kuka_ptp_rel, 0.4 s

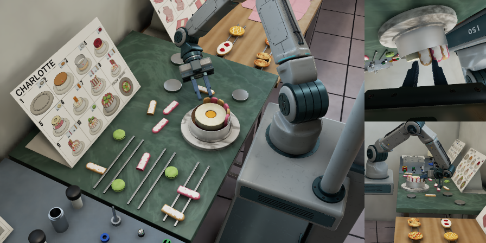R joints 52 52 35 107 7 86 -135, 373 -52 96, -60 70 -40, -80 -57 20, 26. Torso joints 539. Base. Camera 40 898 1065, 27 -62 -74, -92 -39 -1

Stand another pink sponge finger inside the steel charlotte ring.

PTP_REL {A1 0.05, A2 -4.98, A3 2.31, A4 3.29, A5 3.61, A6 -4.52, A7 1.56}
